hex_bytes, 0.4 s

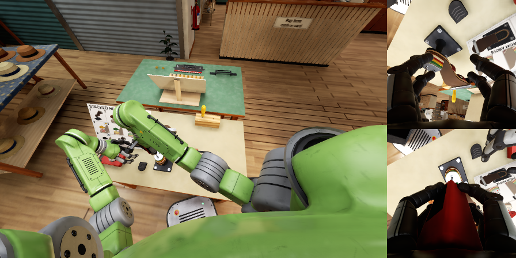R -200 567 261, -1 100 1, -87 -1 50, 20, tips 20 -18 146, 18 18 145, -18 17 145, -18 -18 145. L -333 644 270, 41 89 21, -61 9 78, 62, tips 19 39 147, 18 -39 147, -18 -39 147, -18 39 147. Base. Camera 859, 0 84 55, 100 0 0

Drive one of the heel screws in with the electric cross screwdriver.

7FF806802800800800F5D80080080080080080080080080080080080080C80380B8028037ED821800800800800800800800800800800800800800800800
